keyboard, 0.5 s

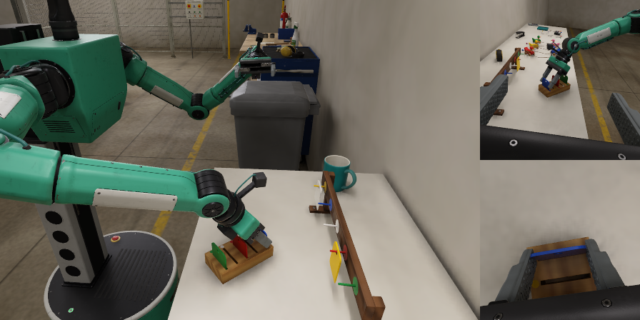R 42 497 557, 49 80 35, 57 1 -82, 54. L 49 227 1046, -9 7 -99, -99 6 9, 110. Camera 550, 0 47 88, 100 0 0

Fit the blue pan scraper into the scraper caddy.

R> z13
